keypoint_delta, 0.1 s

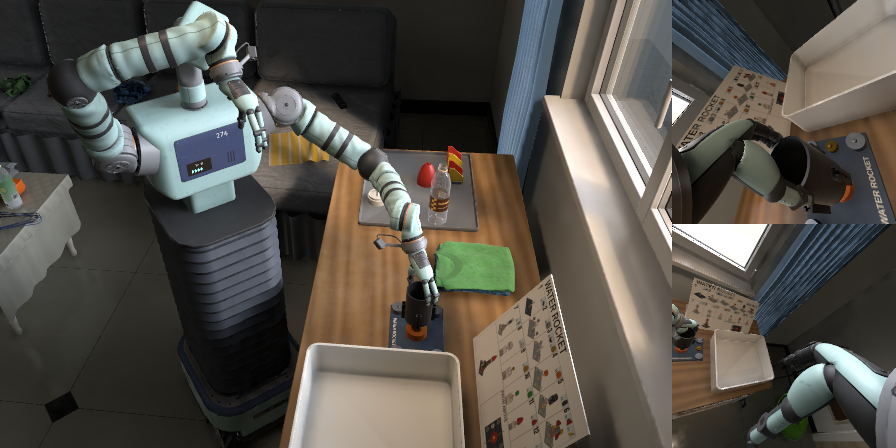R -185 599 1019, 0 100 0, 54 0 -84, 81, tips 13 -10 103, 18 89 104, 3 90 105. L 191 1071 1024, 1 100 0, -50 1 86, 64, tips 13 -1 105, 18 -77 106, 3 -78 106. Base. Camera 1242, -1 63 77, 100 2 0

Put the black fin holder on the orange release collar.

R500500500500500500500500500 L500522500507499486493499512t501482500i499514500m500504500 B500500500
